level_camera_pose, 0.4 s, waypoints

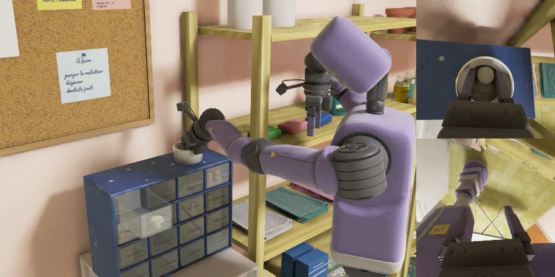R 280 358 1180, 0 100 0, 41 0 91, 68. L -69 450 1267, -43 68 59, 81 1 59, 36. Camera 779, 0 31 95, 100 1 0
R570589545500600500541500591068 L483613567457568559581501559036

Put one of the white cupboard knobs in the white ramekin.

L483605564458569559582501558029
